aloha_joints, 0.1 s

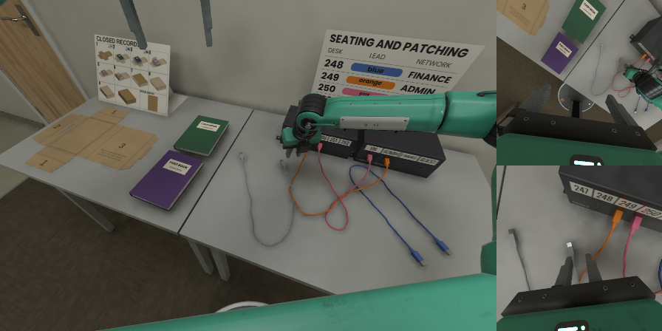R joints 95 46 -108 106 -105 68 -117, 615 -227 78, 26 0 -97, 1 -100 0, 26. L joints 111 20 -74 81 -72 115 -112, 574 70 453, 0 0 -100, 0 -100 0, 110. Torso joints 546. Base. Camera 134 -11 585, 66 -8 -75, -12 -99 0
[1.943, 0.352, -1.291, 1.411, -1.262, 2.012, -1.963, 1.00, 1.654, 0.809, -1.877, 1.857, -1.827, 1.192, -2.038, 0.23, 0.546, 0.000, 0.000, 0.000]

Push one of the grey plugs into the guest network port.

[1.943, 0.352, -1.291, 1.411, -1.262, 2.012, -1.963, 1.00, 1.634, 0.787, -1.877, 1.857, -1.834, 1.163, -2.096, 0.23, 0.546, 0.000, 0.000, 0.000]
